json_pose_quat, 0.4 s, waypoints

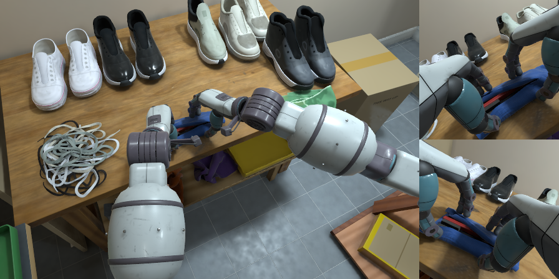R 797 2 796, 20 26 -95, 96 13 24, 57, tips 21 19 154, 30 97 155, 6 97 155. L 798 101 799, 19 -24 -95, -96 14 -23, 58, tips 21 -19 153, 30 -97 155, 6 -98 154. Base. Camera 310 220 1495, 50 -25 -83, -43 -90 1
{"right": {"position": [0.797, 0.002, 0.796], "rotation": [0.007, -0.638, -0.753, -0.164], "gripper": 0.057, "thumb": [0.021, 0.019, 0.154], "index": [0.030, 0.097, 0.155], "middle": [0.006, 0.097, 0.155]}, "left": {"position": [0.798, 0.101, 0.799], "rotation": [0.004, 0.637, -0.756, 0.154], "gripper": 0.058, "thumb": [0.021, -0.019, 0.153], "index": [0.030, -0.097, 0.155], "middle": [0.006, -0.098, 0.154]}, "base": [0.000, 0.000, 0.000]}

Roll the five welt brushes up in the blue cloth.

{"right": {"position": [0.797, 0.001, 0.794], "rotation": [0.016, -0.640, -0.753, -0.151], "gripper": 0.058}, "left": {"position": [0.798, 0.102, 0.797], "rotation": [0.012, 0.639, -0.756, 0.144], "index": [0.030, -0.098, 0.155]}}
